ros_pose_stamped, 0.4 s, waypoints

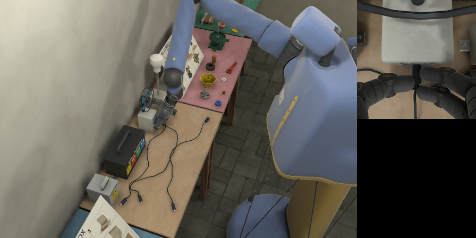R 672 -236 42, 30 -13 -95, -38 -92 0, 5, tips 0 -15 159, 15 14 162, -15 11 160. Base. Camera 555 1101 1501, 1 -69 -73, -100 -2 0
pose: {position: {x: 0.6717, y: -0.2357, z: 0.0425}, orientation: {x: 0.968, y: -0.191, z: 0.162, w: 0.034}}
gripper: {position: 0.0049}
thumb: {thumb_x: 0.0000, thumb_y: -0.0148, thumb_z: 0.1587}
index: {index_x: 0.0152, index_y: 0.0139, index_z: 0.1615}
middle: {middle_x: -0.0152, middle_y: 0.0113, middle_z: 0.1604}
base: {forward: 0.0000, left: 0.0000, turn_left: 0.000}

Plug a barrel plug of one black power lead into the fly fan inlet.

pose: {position: {x: 0.6709, y: -0.2358, z: 0.0415}, orientation: {x: 0.967, y: -0.192, z: 0.163, w: 0.034}}
gripper: {position: 0.0245}
thumb: {thumb_x: 0.0000, thumb_y: -0.0255, thumb_z: 0.1588}
index: {index_x: 0.0152, index_y: 0.0241, index_z: 0.1599}
middle: {middle_x: -0.0152, middle_y: 0.0239, middle_z: 0.1600}
base: {forward: 0.0000, left: -0.0005, turn_left: 0.000}
